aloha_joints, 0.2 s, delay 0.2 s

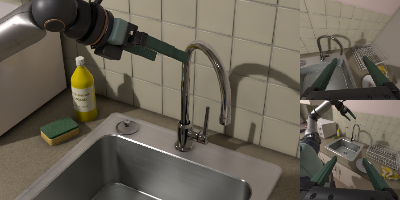R joints 74 47 -3 139 -65 84 26, 248 -93 1319, 29 87 -40, 95 -31 2, 80. L joints 26 110 17 110 94 -75 -121, 421 437 1353, 82 15 -56, 39 -86 34, 80. Torso joints 392. Camera 187 -329 1779, 22 81 -55, 96 -27 -2
[0.456, 1.922, 0.294, 1.928, 1.641, -1.308, -2.119, 1.00, 1.285, 0.817, -0.057, 2.428, -1.126, 1.458, 0.456, 1.00, 0.392]

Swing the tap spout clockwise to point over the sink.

[0.051, 2.140, 0.375, 1.669, 1.816, -1.230, -2.046, 1.00, 1.286, 0.816, -0.060, 2.427, -1.127, 1.458, 0.456, 1.00, 0.392]
